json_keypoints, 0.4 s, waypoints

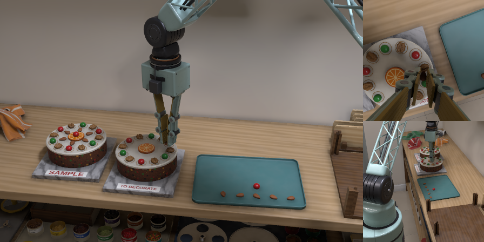R 472 718 131, -1 -2 -100, -45 -89 2, 14. Camera -780 504 883, 87 12 -48, 13 -99 0
{"arm": {"points": [473.3, 719.5, 250.6, 480.0, 732.8, 130.3, 464.8, 702.6, 130.9]}}

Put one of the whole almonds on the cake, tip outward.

{"arm": {"points": [509.7, 766.1, 254.7, 512.8, 781.5, 134.7, 507.5, 750.4, 134.7]}}
